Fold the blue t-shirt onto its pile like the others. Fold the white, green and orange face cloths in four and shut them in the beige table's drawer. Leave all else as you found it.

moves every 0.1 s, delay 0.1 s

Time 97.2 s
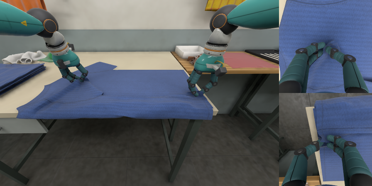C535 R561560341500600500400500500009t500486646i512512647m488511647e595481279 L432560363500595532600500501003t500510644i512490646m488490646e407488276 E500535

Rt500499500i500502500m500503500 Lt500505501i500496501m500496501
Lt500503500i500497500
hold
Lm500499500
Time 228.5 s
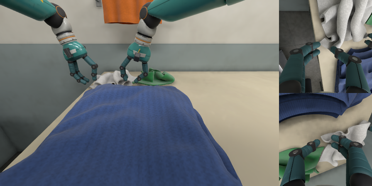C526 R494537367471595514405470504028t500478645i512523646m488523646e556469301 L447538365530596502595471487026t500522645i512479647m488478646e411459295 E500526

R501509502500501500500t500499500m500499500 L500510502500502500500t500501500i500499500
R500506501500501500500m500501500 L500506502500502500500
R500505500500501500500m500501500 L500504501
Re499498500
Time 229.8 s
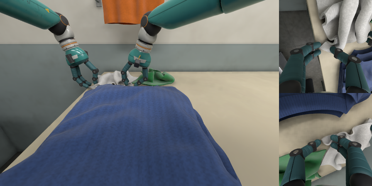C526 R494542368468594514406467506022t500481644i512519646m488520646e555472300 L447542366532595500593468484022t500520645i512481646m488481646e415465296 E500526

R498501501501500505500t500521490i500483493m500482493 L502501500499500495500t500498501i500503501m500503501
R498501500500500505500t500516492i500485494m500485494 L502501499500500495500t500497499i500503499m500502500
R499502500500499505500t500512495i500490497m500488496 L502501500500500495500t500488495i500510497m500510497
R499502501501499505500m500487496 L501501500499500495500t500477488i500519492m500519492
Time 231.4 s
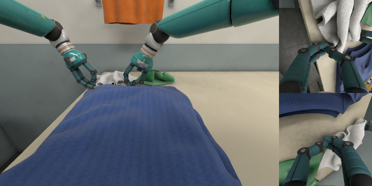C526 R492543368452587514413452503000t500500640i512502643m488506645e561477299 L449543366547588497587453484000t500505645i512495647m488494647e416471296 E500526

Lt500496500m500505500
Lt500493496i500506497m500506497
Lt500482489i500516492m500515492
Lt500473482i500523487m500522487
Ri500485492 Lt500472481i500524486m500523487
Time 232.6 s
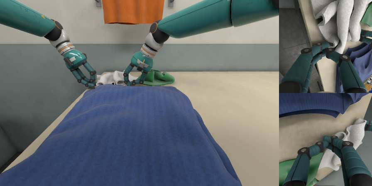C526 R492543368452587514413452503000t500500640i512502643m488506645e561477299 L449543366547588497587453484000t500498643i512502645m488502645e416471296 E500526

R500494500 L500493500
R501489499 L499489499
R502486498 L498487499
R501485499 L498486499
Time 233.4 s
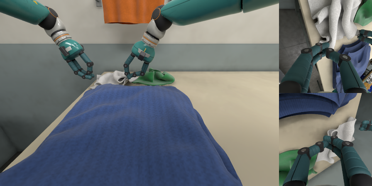C526 R493533367453587514412452503000t500500640i512502643m488506645e566472300 L448533365547588497587453484000t500498643i512502645m488502645e412464295 E500526

R501490500 L499490499
R500494500 L499494499t500507502i500494502
R500495500 L499495500m500496501
R500497499 Lt500507502i500496501
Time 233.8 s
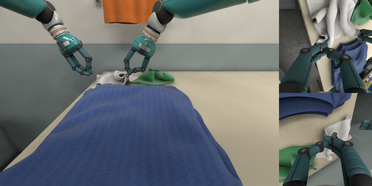C526 R493529367453587515413452503000t500500640i512502643m488506645e567468301 L447529365547588497587453484000t500500643i512498646m488498646e410461294 E500526

Lt500506501
R500500500 Lt500505501i500497500m500497501
hold
Lt500504501i500497501m500497501
hold
L500501500500500502500t500506502i500495502m500495502
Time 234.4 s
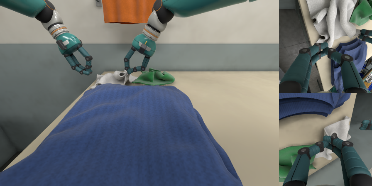C526 R493528367452587514413452503000t500500640i512502643m488506645e567468301 L447529365547588497587453484000t500501642i512499645m488499645e410460294 E500526

L501502500500500504500t500511502i500490502m500490502
L502502501501500505500t500515503i500486503m500486503
L501503501501500507500t500514503i500487503m500487503
L501505500501499508500t500511501i500489501m500489501
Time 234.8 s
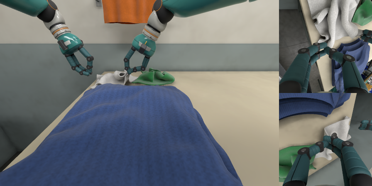C526 R493528367452587514413452503000t500500640i512502643m488506645e567468301 L447530365543590498589457484000t500508643i512493646m488493646e411459295 E500526

L501505500501499507500t500507501m500493500
L501504501500500507500i500495500m500495500
L502504501500500508500t500505501i500495500m500495500
L502505500501500508500
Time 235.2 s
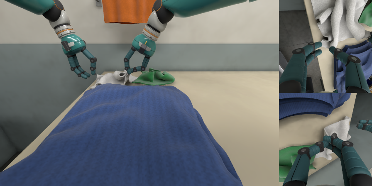C526 R493528367453587514413452503000t500500640i512502643m488506645e567468301 L447532365533595499593468484020t500519645i512482648m488482647e413457296 E500526

L501504500501500508500t500504500i500496499m500496499
L501505500501499508500t500503500i500497499m500497499
L501505501501499507500t500504500i500496499m500496499
L501504501500500506500t500502500i500497500m500497500
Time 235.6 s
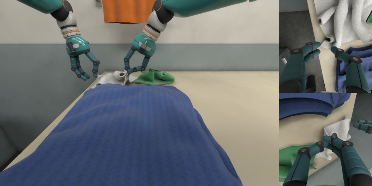C526 R493528367453587514413452503000t500500640i512502643m488506645e567468301 L448534365521598500597480484028t500524645i512478647m488478647e416455297 E500526

L501502501500500505500t500502500
L501502500501500504500
L500502500501500503500
hold
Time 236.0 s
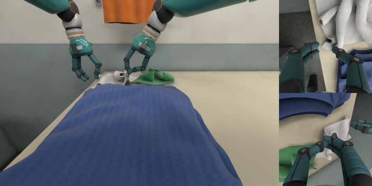C526 R493528367453587514413452503000t500500640i512502643m488506645e567468300 L448535366513599501598487484034t500526645i512476647m488476647e419455297 E500526

L500500500
hold
hold
L501502499t500499500
L501505498499499500500t500500501i500501500m500501500
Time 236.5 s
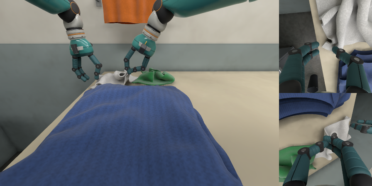C526 R493528367452587514413452503000t500500640i512502643m488506645e567468301 L448535366512599501598489484034t500526645i512476647m488475647e419454297 E500526

L502508497499498500500t500499500
L503511497
L503512496500498500500t500499500
L503511496500498500500t500499500
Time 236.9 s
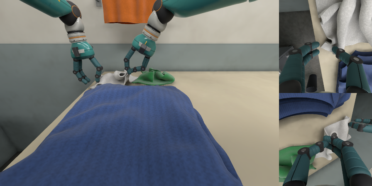C526 R493528367453587514413452503000t500500640i512502643m488506645e567468301 L449539365512599501598489486032t500526645i512476647m488476647e419456298 E500526

L502509497500498500500
L502507498i500501500
L502505498t500499500m500501500
L501504499499499500500
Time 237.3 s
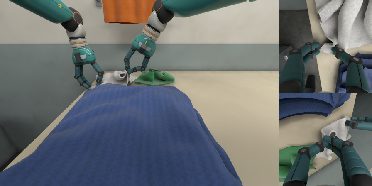C526 R493528367452587514413452503000t500500640i512502643m488506645e567468301 L450543363512599501599489489031t500525645i512477647m488476647e419457298 E500526

L500503499
hold
hold
L501502499500500498500
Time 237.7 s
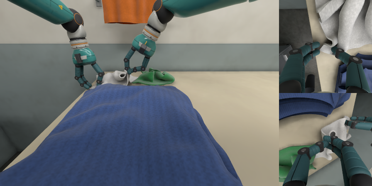C526 R493528367452587514413452503000t500500640i512502643m488506645e567468301 L450543363511599500599489490030t500524645i512477647m488477646e419458298 E500526

L501502499500500496500t500493498i500505498m500504499
L501502499499500495500t500483494i500513496m500512497
L502502500499501495500t500475489i500520493m500519494
L502501500500501496500t500476488i500520492m500520492
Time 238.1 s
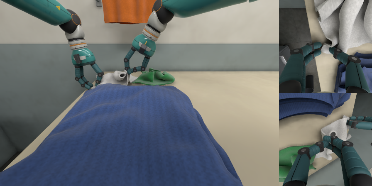C526 R493528367452587514413452503000t500500640i512502643m488506645e567468301 L451544363517599500598483490012t500514642i512485644m488484645e418459297 E500526

L501500500500500496500t500483492i500516494m500516494
L501501500500500495500t500492498i500509498m500509498
L501501500500500495500t500496500i500507499m500506499
L501501500499500496500t500495499i500508498m500507498
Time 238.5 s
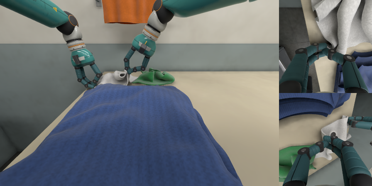C526 R493528367452587514413452503000t500500640i512502643m488506645e567468301 L451544363523597500597477489000t500499637i512496642m488496642e416460297 E500526

L501500500499500496500t500511507i500494504m500493504
L501501500500500497500t500504504i500499502m500499502
L500501500500500497500t500496499i500506498m500506498
L500501500
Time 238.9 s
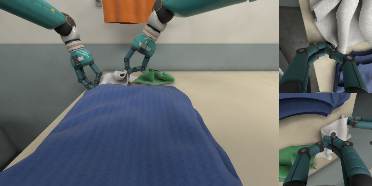C526 R493528367452587514413452503000t500500640i512502643m488506645e567468301 L452544363528596499595472489000t500504642i512494645m488495644e415462296 E500526

Lt500495498i500505498m500504499
Lt500498500i500502499m500502500
Lt500497499i500503499m500503500
Lt500488494i500510496m500510496
Lt500481488i500516492m500515492
Lm500516492
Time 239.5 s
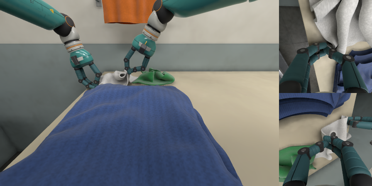C526 R493528367452587514413452503000t500500640i512502643m488506645e567468301 L452544363530596499595470489000t500503641i512496644m488497644e415463296 E500526

Lt500482489i500515492
hold
hold
Li500515492m500515492
Lt500483489
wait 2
L499497500
L499493500m500516492
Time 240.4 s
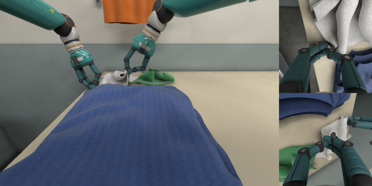C526 R493528367452587514413452503000t500500640i512502643m488506645e567468301 L452544363530596499595471489000t500500641i512499644m488498644e415463296 E500526

L498489501
L497486501
L497485501
L497485501
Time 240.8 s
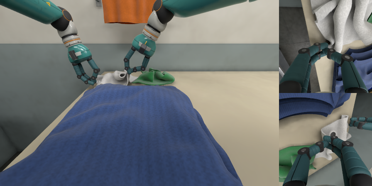C526 R493528367452587514413452503000t500500640i512502643m488506645e567468301 L451539363530596499595471489000t500500641i512499644m488499644e414460296 E500526

L497485501i500515492
L497485501
L498488501t500485491i500514493m500514493
L499490501t500490495i500509496m500509496
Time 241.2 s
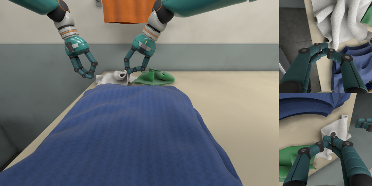C526 R493528367452587514413452503000t500500640i512502643m488506645e567468301 L449532364529596499595471489000t500500641i512499644m488499644e413457295 E500526

L499493500t500496498i500504498m500504498
L499496500t500501500i500499500m500499500
Lt500506502i500496502m500496502
hold
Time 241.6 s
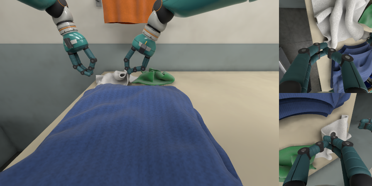C526 R493528367452587514413452503000t500500640i512502643m488506645e567468301 L449530364529596499595471489000t500502642i512497645m488497645e412455295 E500526

L500500500i500497501
R500497500501500500500 L499499500501500500500
R500491499502500499500 L497497499502499500500i500499500
R500484498504499498500 L495495498503498500500
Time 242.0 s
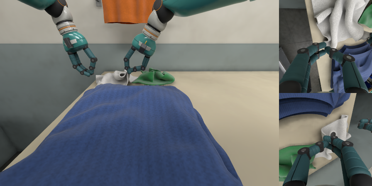C526 R493527367453587515412452503000t500500640i512502643m488506645e568468300 L449529364530596500595471489000t500506643i512494646m488494646e412455295 E500526

R500478497506498498500 L494494497504498500500t500502501i500498500m500498500
R500475497507498498500 L492493496504498500500t500507502i500494501m500494501
R500475496507499497500 L492492495505498499500t500505502i500496501m500496501
R499475495507499497500 L493492494505498499500t500507501i500493500m500493500
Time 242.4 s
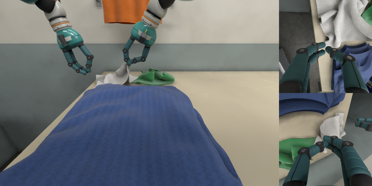C526 R493518365455587522411455496000t500500640i512502643m488505645e572462300 L446526363529595506595471490002t500510645i512491647m488491647e406451292 E500526

R500475495507498497500e508479498 L493492493505498500500t500502501i500499500m500499500
R500475495507498497500m500482490e507478497 L493492493505497500500t500505500i500495500m500495499
R499475495507499497500t500514491i500484492m500491495 L493493493505497499500t500501500i500499500m500499500
R499475495507499497500 L494493492505498499500t500505500i500495500m500495500
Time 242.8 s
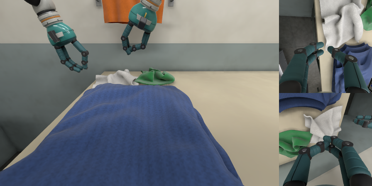C526 R493506364459586531409460490000t500503639i512502643m488495641e575453299 L443523360530594515595471492011t500515646i512487647m488487647e398447286 E500526

R500477494507498497500 L494494491505498500500t500501500i500499500m500499500
R501476494508498498500t500515491 L494492491505498499500t500505500i500495500m500494500
R501475494508500498500t500515490m500491495 L495493491503499498500t500501500i500499500m500499500
R502476493507501498500 L494493489502500498500t500505500i500495500m500494500
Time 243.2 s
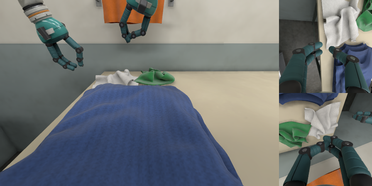C526 R493496361461583540408465483000t500503640i512502644m488496641e578445298 L440520356530592523595471492018t500518646i512483647m488484647e391443280 E500526

R503476493506501498500t500510494i500488495m500495498e506482494 L494492488501501498500t500501500i500499500m500499500
R506477493507501498500t500504497i500493497m500499500e508482493 L495493487501501498500t500505500i500495500m500495500
R507478492507501498500t500499501i500497500m500504503e510483492 L495493486501501498500t500501500i500499500m500499500
R508479491506501498500t500493503i500502501m500509504 L495494485501500498500t500505500i500494500m500495500
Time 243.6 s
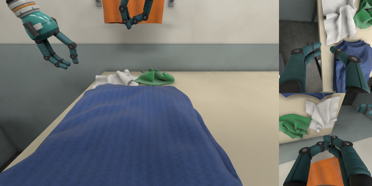C526 R495485358465579550406470481000t500502640i512502644m488496641e581438295 L438517351533591525594468491025t500522646i512480647m488480647e386441274 E500526

R509477491506501498500t500493503i500503501m500509504 L495493485501500497500t500501500i500499500m500499500
R510478491507502498500i500502501 L496494484501501497500t500505500i500495500m500495500
R510480491507502498500t500493503m500508504 L497495484501501498500t500501500i500499500m500499500
R510480490507501498500t500493502m500509504 L497496484501501498500t500505500i500495500m500494500
